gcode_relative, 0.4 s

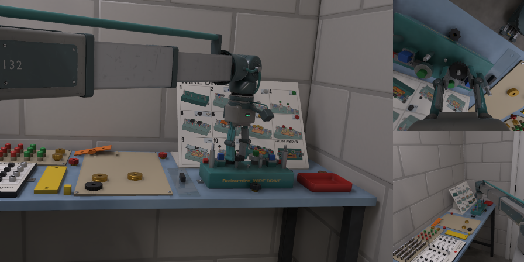R 588 -628 77, 0 0 -100, -50 87 0, 38. Base. Camera -416 -306 331, 96 -20 -19, -19 -98 6

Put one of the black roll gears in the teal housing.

G91 G1 X0.0 Y0.0 Z-9.4 A0.0 B0.0 C0.0 S32.0
